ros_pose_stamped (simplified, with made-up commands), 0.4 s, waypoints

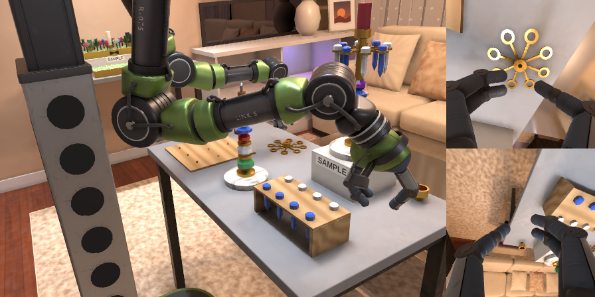R 339 -438 179, 31 14 -94, -42 91 0, 31, tips 0 -24 146, 12 24 147, -12 24 147. L 628 206 72, 0 0 -100, 97 26 0, 36, tips 0 27 130, 12 -26 131, -12 -26 131. Base. Camera -164 -820 538, 42 82 -39, 88 -48 -7
right_pose: {position: {x: 0.3387, y: -0.4383, z: 0.1794}, orientation: {x: -0.214, y: 0.962, z: 0.037, w: 0.168}}
right_gripper: {position: 0.0310}
right_thumb: {thumb_x: 0.0000, thumb_y: -0.0245, thumb_z: 0.1457}
right_index: {index_x: 0.0115, index_y: 0.0236, index_z: 0.1466}
right_middle: {middle_x: -0.0115, middle_y: 0.0236, middle_z: 0.1466}
left_pose: {position: {x: 0.6276, y: 0.2061, z: 0.0723}, orientation: {x: -0.609, y: -0.793, z: 0.000, w: 0.001}}
left_gripper: {position: 0.0359}
left_thumb: {thumb_x: 0.0000, thumb_y: 0.0271, thumb_z: 0.1297}
left_index: {index_x: 0.0115, index_y: -0.0259, index_z: 0.1308}
left_middle: {middle_x: -0.0115, middle_y: -0.0257, middle_z: 0.1309}
base: {forward: 0.0000, left: 0.0000, turn_left: 0.000}

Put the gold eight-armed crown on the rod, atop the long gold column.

right_pose: {position: {x: 0.3386, y: -0.4382, z: 0.1794}, orientation: {x: -0.214, y: 0.962, z: 0.037, w: 0.168}}
right_gripper: {position: 0.0314}
right_thumb: {thumb_x: 0.0000, thumb_y: -0.0248, thumb_z: 0.1458}
right_index: {index_x: 0.0115, index_y: 0.0239, index_z: 0.1465}
right_middle: {middle_x: -0.0115, middle_y: 0.0239, middle_z: 0.1465}
left_pose: {position: {x: 0.6277, y: 0.2055, z: -0.0012}, orientation: {x: -0.605, y: -0.796, z: 0.000, w: 0.000}}
left_gripper: {position: 0.0363}
left_thumb: {thumb_x: 0.0000, thumb_y: 0.0276, thumb_z: 0.1296}
left_index: {index_x: 0.0115, index_y: -0.0260, index_z: 0.1307}
left_middle: {middle_x: -0.0115, middle_y: -0.0258, middle_z: 0.1308}
base: {forward: 0.0002, left: -0.0001, turn_left: -0.001}
